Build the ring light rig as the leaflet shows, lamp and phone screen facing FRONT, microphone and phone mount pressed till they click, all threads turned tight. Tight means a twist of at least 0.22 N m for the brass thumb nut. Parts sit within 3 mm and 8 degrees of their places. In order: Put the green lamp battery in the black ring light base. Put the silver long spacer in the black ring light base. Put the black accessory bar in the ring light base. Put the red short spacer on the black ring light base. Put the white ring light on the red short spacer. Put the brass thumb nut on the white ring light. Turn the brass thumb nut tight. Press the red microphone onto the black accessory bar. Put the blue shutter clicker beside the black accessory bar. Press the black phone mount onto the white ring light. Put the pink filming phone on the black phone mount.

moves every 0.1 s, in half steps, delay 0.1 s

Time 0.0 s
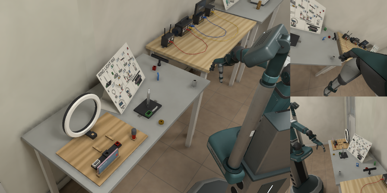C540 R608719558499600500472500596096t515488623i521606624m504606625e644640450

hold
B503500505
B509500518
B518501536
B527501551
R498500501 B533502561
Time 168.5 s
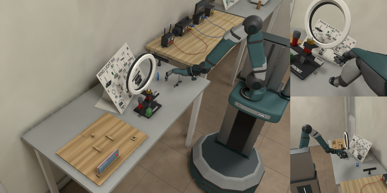C540 R548755586456590494422465553051t515514624i521580625m504580625e640643562

R490520566479528513500
R492520567479528513500
R494520567480528514500
R494520567482526514500
R496520569482526514500
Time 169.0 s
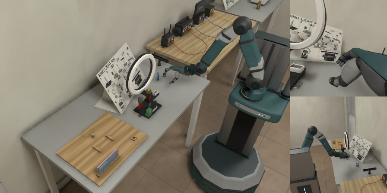C540 R544760602443582489443471576051t515514624i521580625m504580625e630649571

R498520571480526516500
R500522572480526516500
R504522572482526516500
R507520574482526518500
R507520574482526518500
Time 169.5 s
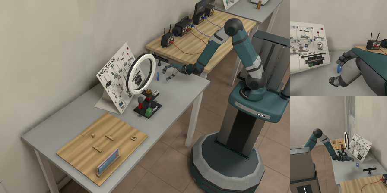C540 R543766623428569491469481593051t515514624i521580625m504580625e622657583

R508522572482526518500
R510522569482524518500
R511516555486518514500
R509510539491512509500
R507504523496508504500
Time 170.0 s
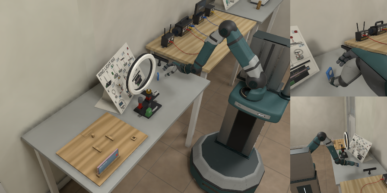C540 R544770638418558496489492599051t515514624i521580625m504580625e619664591

R505504511498504502500
hold
hold
hold
R486508500500498502500
R471518497498498502500
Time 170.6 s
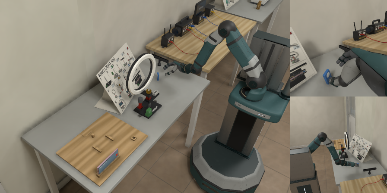C540 R545771639418557496491492599051t515514624i521580625m504580625e619664592

R465524496498496502500
R467522496
R471520497498496500500
R476516499
R480514498500498500500
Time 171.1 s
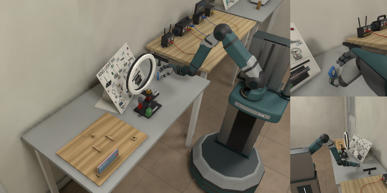C540 R537776638417556493488494599051t515514624i521580625m504580625e613670593

R482512498
R488508499500498500500
R494504499
hold
R500500500
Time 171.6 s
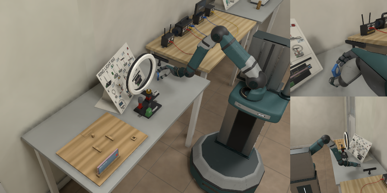C540 R533779638417556492486494599051t515514624i521580625m504580625e611673594

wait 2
Rt501506500i500495500m500496500
hold
Ri500495500m500496500
Rt500504500i500495500m500496500
Ri500496500m500496500
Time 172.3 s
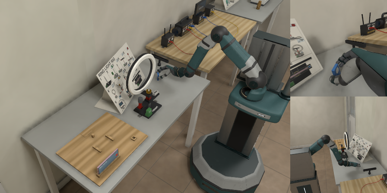C540 R533779638417556492486494599041t515519624i521574625m504576625e611673594

Rt500503500i500496500m500496500
Rt500503500i500496500m500496500
Rt500503500i500496500m500496500
Rt500503500i500496500m500496500
Rt500500501i500501500m500496500
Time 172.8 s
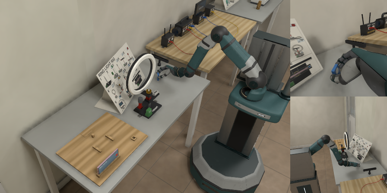C540 R533779638417556492486494599032t515523624i521569625m504570625e611673594

Rt500498500i500501500m500496500
Rm500496500
Rt500506499i500496499m500501500
Rt500512498i500493499m500500499
Rt501516497i500491498m500499499
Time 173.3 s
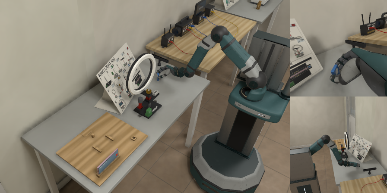C540 R533779638417555492486494599031t516522624i521568625m504566625e611673594

Rt501513497m501496499
R500488500i500491498
R502468500m500495499
R513448492i499491498
R530434480
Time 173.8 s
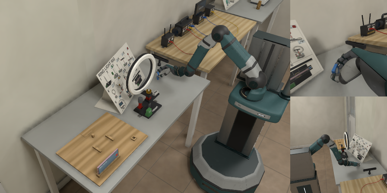C540 R533774638417555492486494599026t515525624i522568625m504566625e614668592

R541426473
R549424468
R550424466500500500500
R552424464
R552424464500500500500
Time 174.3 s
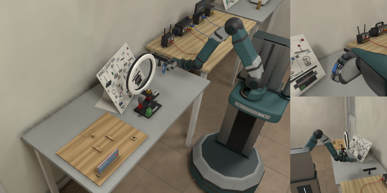C540 R544757631417556493487493599026t515526624i521568626m504565625e626654583

R552424464
R550426466500500500500
R548428466
R541438471500500500500
R531452476
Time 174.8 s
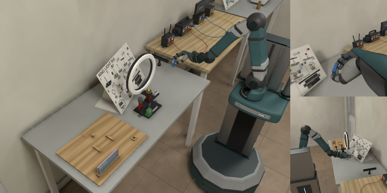C540 R558737623417555493488493599026t515526624i521568626m504565625e649641567

R518470486
R507486493
hold
hold
Rt502511498i499490497m501498499
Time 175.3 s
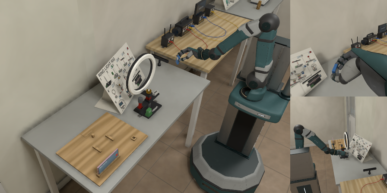C540 R563730619417555494488493599026t515526624i521568626m504565625e658639560

hold
hold
R498500500
hold
hold
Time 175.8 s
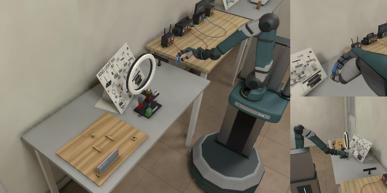C540 R562730619417555493488493599026t515525624i521567625m504565624e658639560

hold
B502500501
B508500504
B518500508
B528500513
B537501517
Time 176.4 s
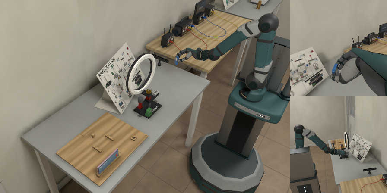C540 R560730616417555492487493599026t515525624i521567625m504565624e656639557

B544501522
R500500498 B551501524
B558501526
B563502529
B567502531
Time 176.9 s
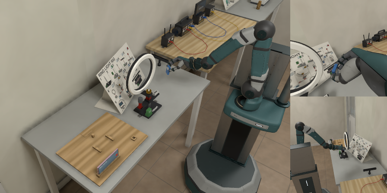C540 R540730582418555485478493597026t515525624i521567625m504565624e640639529

B570502531
B571502531
B571502533
B569502532
Rt502512497m500499500 B567502530
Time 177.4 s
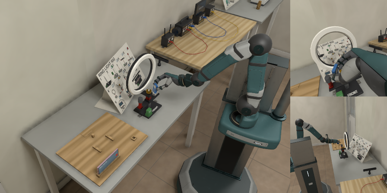C540 R521730539420555476467493594026t515525624i521567625m504565624e627639501

B563502528
B558502526
B550501522
B543501518
B535501516
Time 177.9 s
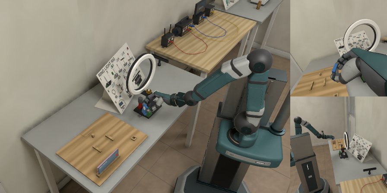C540 R507730496423556468458493590026t516525624i521567625m504565625e616639470

B527501512
B517500506
B508500502
B504500497
B508500489
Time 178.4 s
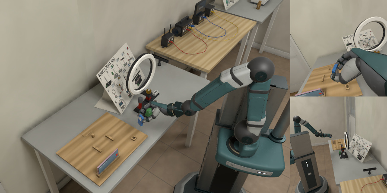C540 R503730480424555466455493589026t516525624i521567625m504565625e613639457

B516500478
R498500498 B524500468
R500500502 B530499457
B536499448
B542498441
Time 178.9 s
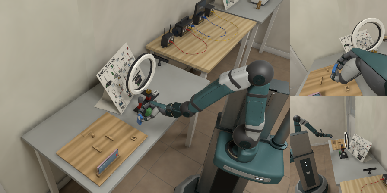C540 R501730482421555472463493593026t516525624i521567625m504565625e609639449

R500500500500500500500 B547497435
B551497428
B555496425
B558496421
B559495418
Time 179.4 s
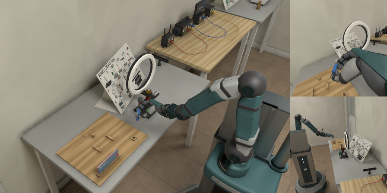C540 R499730489417555493487493599026t516525624i521567625m504565625e595639431

B560495417
B560495418
B560495420
B558495422
B555496426
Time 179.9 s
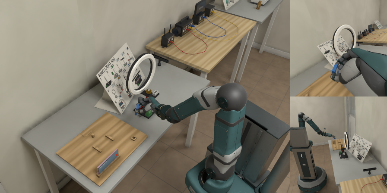C540 R498730498419555518517493598026t516525624i521567625m504565625e572639414

B552496431
B548497436
B543497442
B537497450
R501500502 B531498459
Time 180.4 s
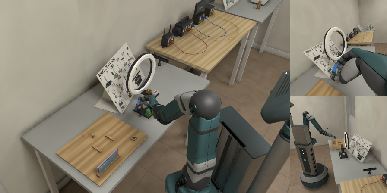C540 R498730505426556538541493591026t516525624i521567625m504565625e549639405

R500500500 B525498469
B518499477
B510499487
R500500500
hold
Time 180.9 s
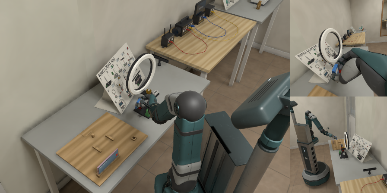C540 R498730508430555546551493586026t516525624i521567625m504565625e538639403

hold
hold
R512504521499504499500 B500500500
R529510544499508496500
R545514566496510493500
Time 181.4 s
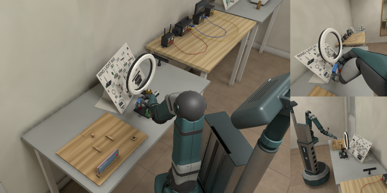C540 R499730510431556546552493585026t516525624i521567625m504565625e538639405

R559516574496514493500
R568518579496514493500
R573518577494514491500
R573518577496514493500
R570520580496512493500
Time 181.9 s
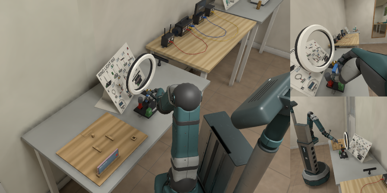C540 R515735531441563551561493579026t516525624i521567625m504565625e538644422

R560526587497510494500
R546530592497508497500
R527534596
R513536599500502497500
R505538599
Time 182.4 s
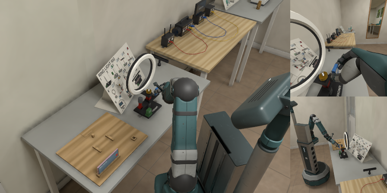C540 R526742552446566553566494575026t516525624i521567625m504565625e539651438

R500538592
R499540571
R499538545
R501524521
R503510509
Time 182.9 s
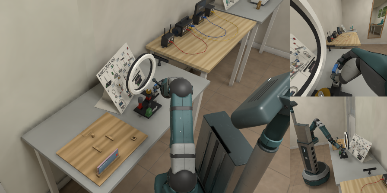C540 R525754574447566552565493575026t516525624i521567625m504565625e539666456

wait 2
R500500500500500500500
hold
B500500499
Rt501511498i500489497 B503500490
B507500474
